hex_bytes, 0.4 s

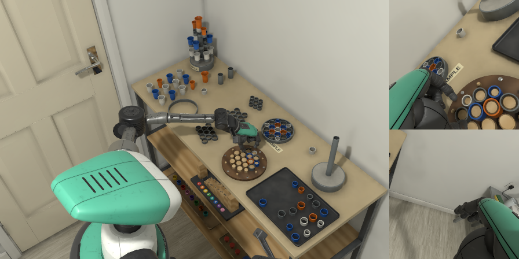R 187 1133 508, 0 100 0, 97 0 23, 96, tips 15 -12 123, 21 106 124, 4 106 125, -13 107 122, -28 104 102. L 117 1344 1197, 3 100 0, -95 3 -33, 21, tips 15 -22 124, 15 -72 126, 7 -44 70, -10 -41 61, -21 -39 55. Base. Camera 1395, -6 71 70, 100 8 0

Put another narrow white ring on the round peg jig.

800800800800800800000800800800800800800800800800800800800800800800B687237928038098A3C738008008008008008008008058158017F981980A800818800800800
